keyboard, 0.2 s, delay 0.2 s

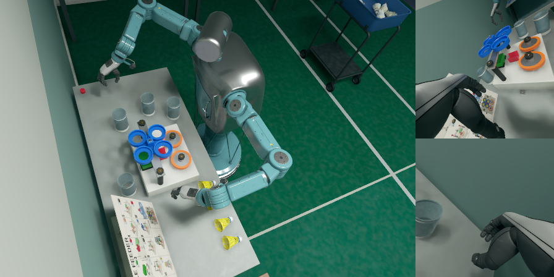R -346 1138 989, 0 100 0, -90 0 -43, 39, tips 15 20 124, 22 74 125, 4 74 125. L 68 1108 377, 0 100 1, 93 0 -36, 85, tips 15 3 125, 21 -97 126, 4 -96 125. Base. Camera 1330, 11 85 52, 99 -13 0

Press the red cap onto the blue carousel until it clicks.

R> a40 f25 w14 e3 L> x1
